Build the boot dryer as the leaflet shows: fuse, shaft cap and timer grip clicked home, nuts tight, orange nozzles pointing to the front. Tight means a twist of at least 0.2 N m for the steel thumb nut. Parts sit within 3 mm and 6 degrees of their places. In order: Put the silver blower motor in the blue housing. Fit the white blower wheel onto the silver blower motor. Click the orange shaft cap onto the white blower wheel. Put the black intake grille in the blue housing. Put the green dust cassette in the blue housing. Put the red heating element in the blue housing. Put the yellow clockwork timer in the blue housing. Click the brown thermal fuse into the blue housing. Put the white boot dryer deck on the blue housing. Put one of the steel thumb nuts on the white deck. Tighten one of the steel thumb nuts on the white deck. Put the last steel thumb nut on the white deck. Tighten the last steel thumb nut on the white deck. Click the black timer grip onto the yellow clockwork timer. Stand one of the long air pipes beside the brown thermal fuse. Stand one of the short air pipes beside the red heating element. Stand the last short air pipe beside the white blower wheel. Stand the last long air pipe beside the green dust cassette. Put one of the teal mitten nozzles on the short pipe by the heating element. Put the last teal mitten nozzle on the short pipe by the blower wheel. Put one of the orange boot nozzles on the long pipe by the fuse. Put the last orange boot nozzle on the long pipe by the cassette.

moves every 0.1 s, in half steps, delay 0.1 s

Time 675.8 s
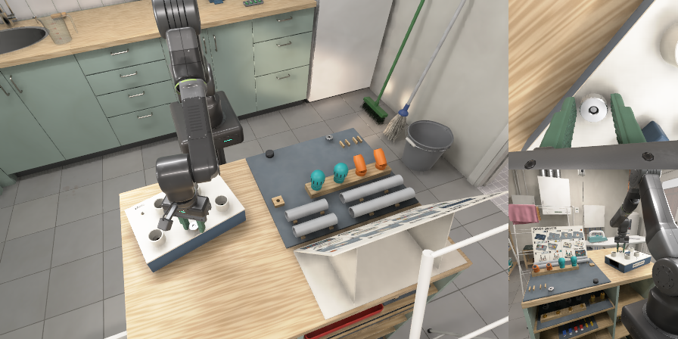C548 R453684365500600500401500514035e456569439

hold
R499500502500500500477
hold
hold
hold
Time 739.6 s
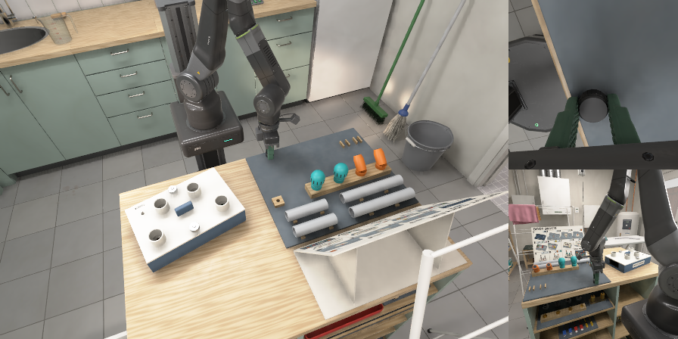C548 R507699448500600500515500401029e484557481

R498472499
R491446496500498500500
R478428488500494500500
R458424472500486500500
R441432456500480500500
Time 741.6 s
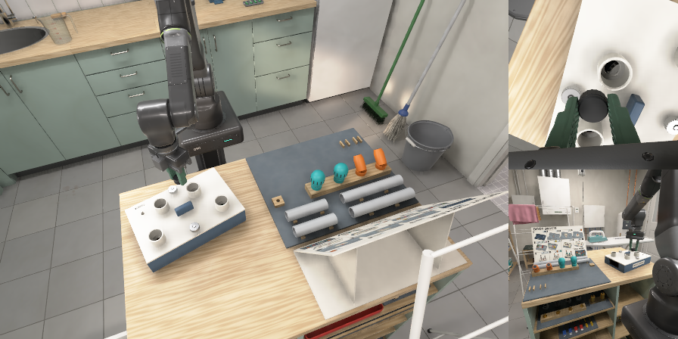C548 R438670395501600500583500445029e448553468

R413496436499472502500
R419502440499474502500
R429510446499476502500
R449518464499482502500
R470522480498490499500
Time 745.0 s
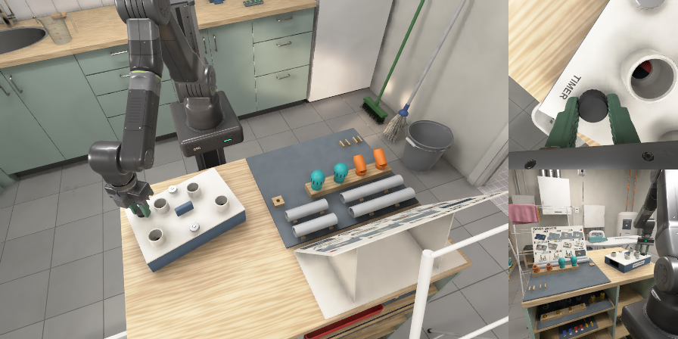C548 R412685379500600500595500469029e436565445

hold
R503506503500500500510
R503500505500500500508
R501498504
hold
R501498502
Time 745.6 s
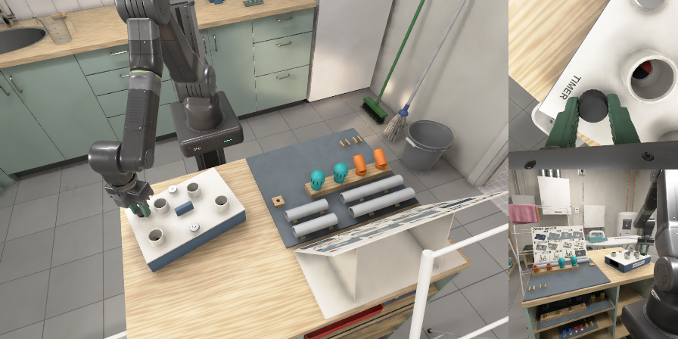C548 R412685379500600500595500470032e436564445

hold
hold
hold
R501470502
R505440503500498500500
R522420504500492500500
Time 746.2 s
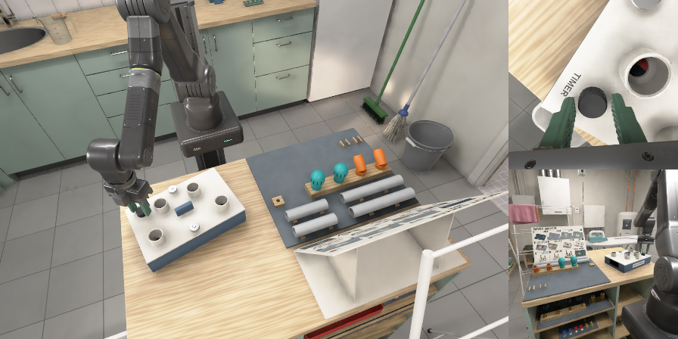C548 R412681379500600500595500470037e436564446

R546420506500484500507
R575446505500474500500
R595480508500466500500
R603502508500464500500
R606508507500462500500
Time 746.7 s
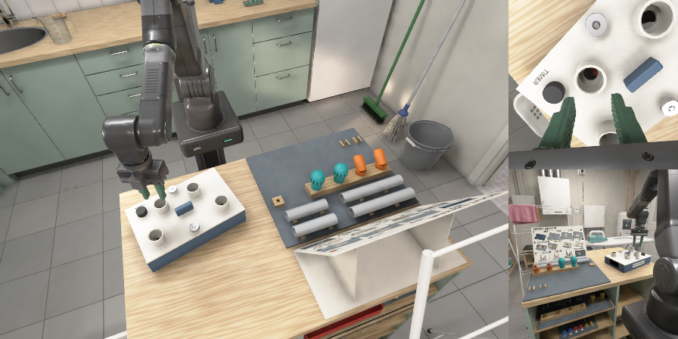C548 R430667380500600500600500491042e443558456

R603508508500462500500
R603508508500462500500
R603508508501464498500
R605510509501464498500
R604510506500462500500
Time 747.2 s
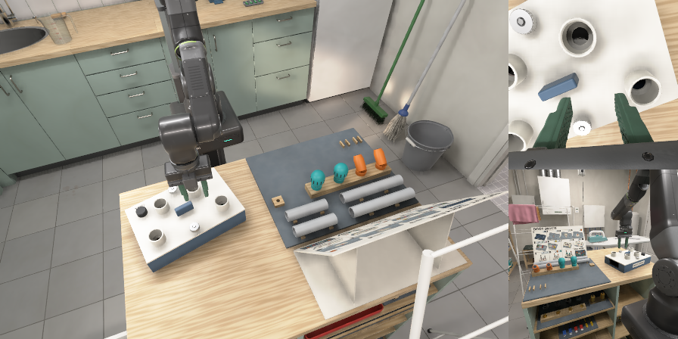C548 R458670382500600500597500526044e454558458

R604508506500462500500
R603508508501462498500
R603508508501464498500
R603508508501464498500
R603508508498462499500
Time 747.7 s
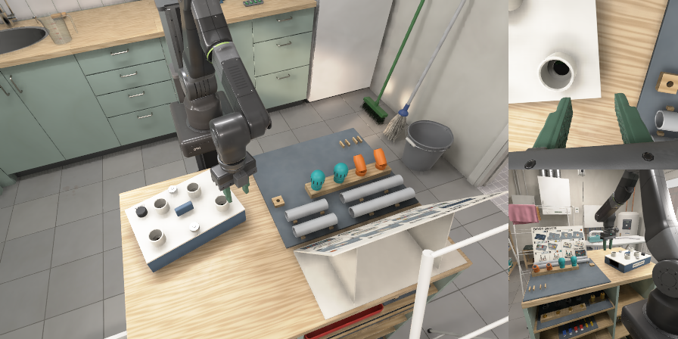C548 R486673384499600501582500557044e466560457

R601508508498462499500
R602508506501462498500
R601508508501464498500
R603508508501464498500
R603508508500462500500
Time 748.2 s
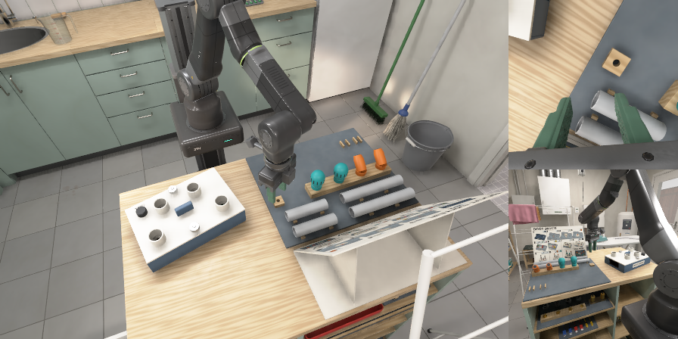C548 R514675385500600500557500582044e479565456

R601508508500462500500
R602508506501464498500
R601508508501464498500
R601508508499462498500
R601508508498462499500
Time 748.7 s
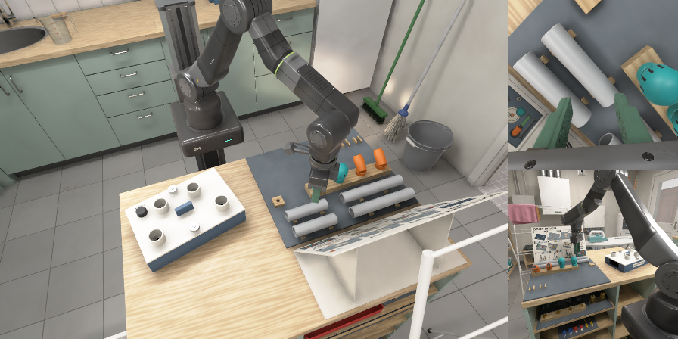C548 R542678387499600500525500597044e494574454

R602508506500462500500
R602508506501464498500
R601508508501464498500
R599508507501464498500
R594508506500464500500
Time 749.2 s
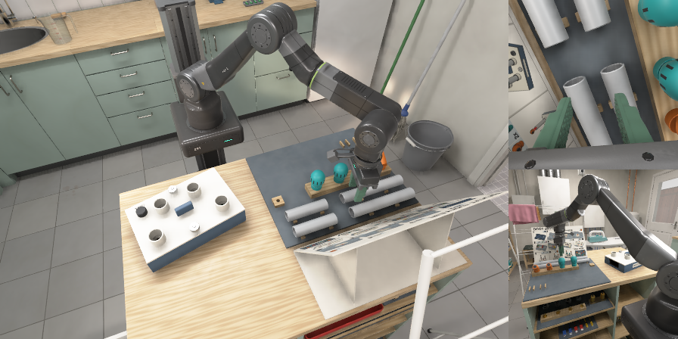C548 R570680388499600500491500600044e510587453

R583506505498468499500
R564504506499476498500
R544502505501484498500
R520500501501492498500
hold
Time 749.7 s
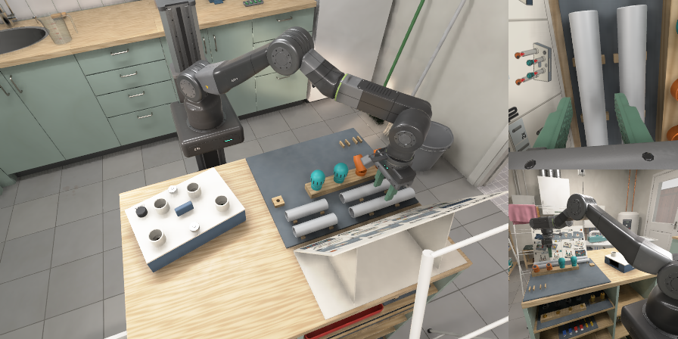C548 R588682390499600500468499595044e522603452

hold
hold
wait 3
R494496500
hold
hold
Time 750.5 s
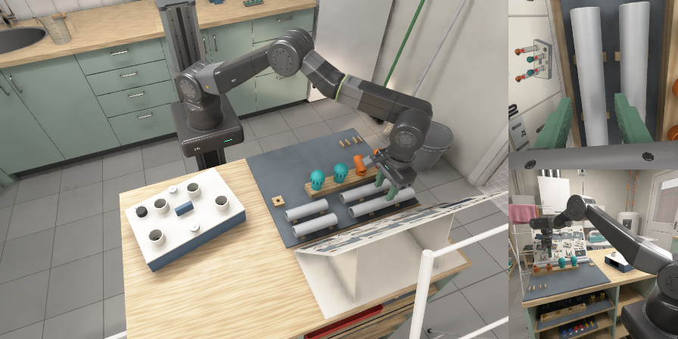C548 R588682389500600500468500595044e523603452

hold
R510528503
R519554505
R515562506
R503548505
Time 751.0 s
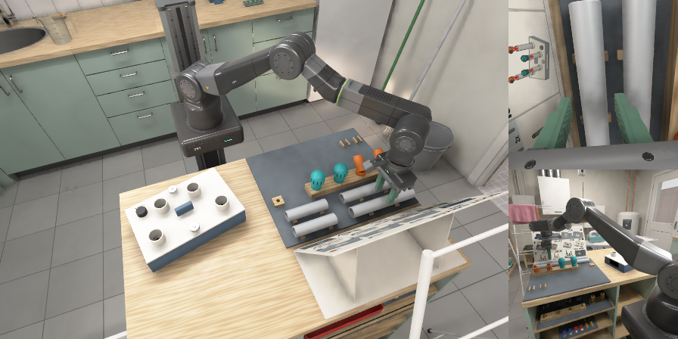C548 R590688390500600500468500595044e525607452

R496538501
R496526501
R498514501
hold
hold
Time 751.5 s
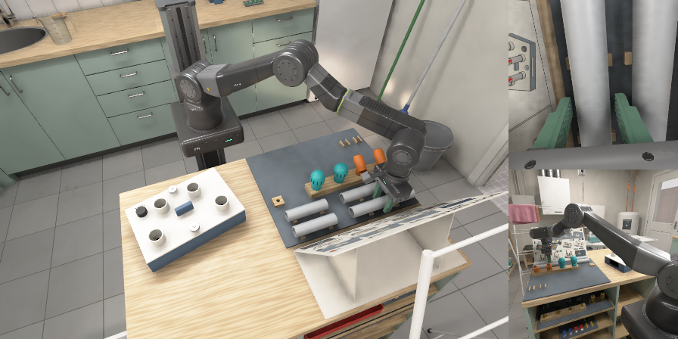C548 R591698390500600500468500595044e526611451

R498498501500500500475
hold
hold
hold
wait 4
R498482501
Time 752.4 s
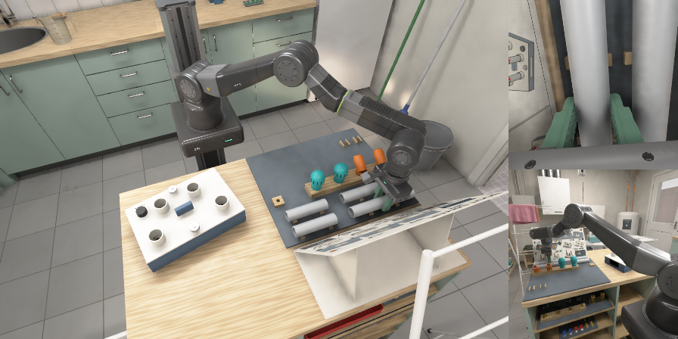C548 R591698390500600500468500595033e527611451

R498462501
R496436501
R490420499499500502500
R467414493496498507500
R439420488494496515500
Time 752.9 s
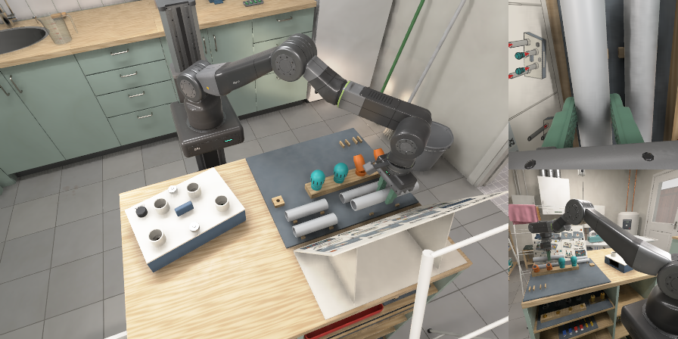C548 R590686390499600500468500595033e525606452

R411440485492496523500
R393464481491496527500
R384478478491496529500
R382482478488496530500
R384482478488494530500
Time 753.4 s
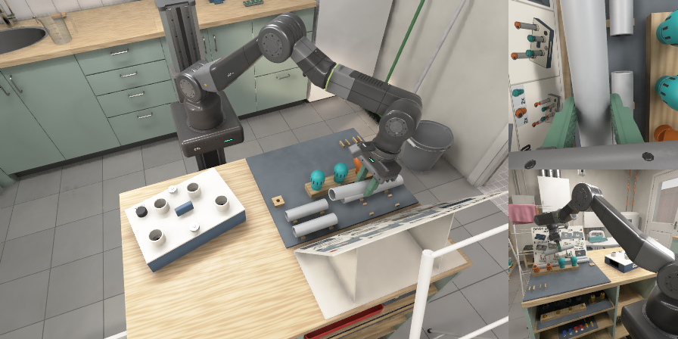C548 R567673385480598493464500593033e516592454

R384480476488494530500
R384480476488496530500
R386480479488496530500
R384480478486496529500
R384480476487494528500
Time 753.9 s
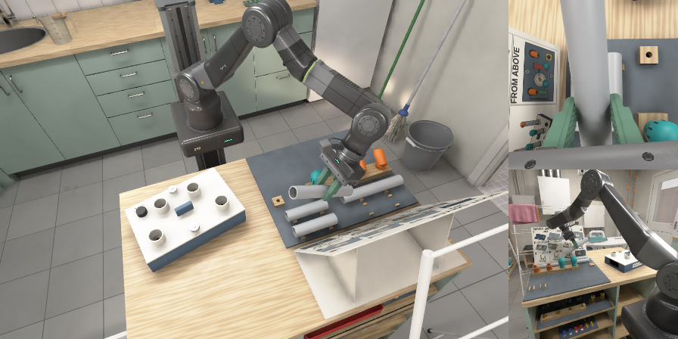C548 R537668379456588481460500592033e506582454

R384480476487494528500
R386478479486494529500
R388478479486496529500
R388478477487496528500
R386478477487494528500
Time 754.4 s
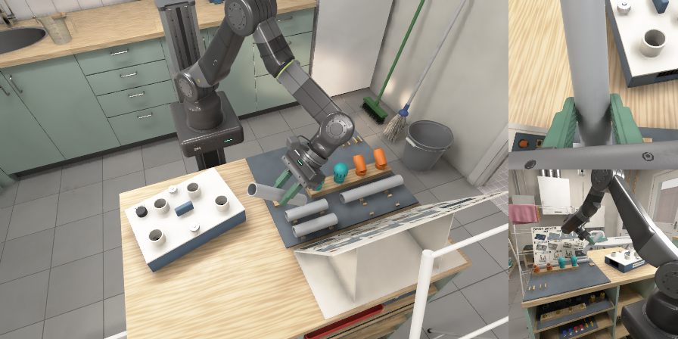C548 R507662373436571469456500590033e496575454

R388478479485494527500
R390476480485496527500
R390476478485496527500
R390476478485494527500
R390478480485494527500
